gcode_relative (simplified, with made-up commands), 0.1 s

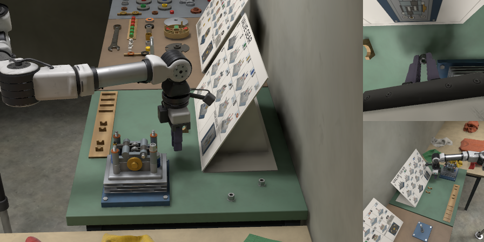R 750 -224 40, 0 0 -100, 22 -98 0, 13. Base. Camera 749 -1532 890, 1 86 -51, 100 -2 -1

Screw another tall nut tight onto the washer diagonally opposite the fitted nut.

G91 G1 X-6.8 Y-4.2 Z9.7 A0.1 B0.2 C8.9 S0.2
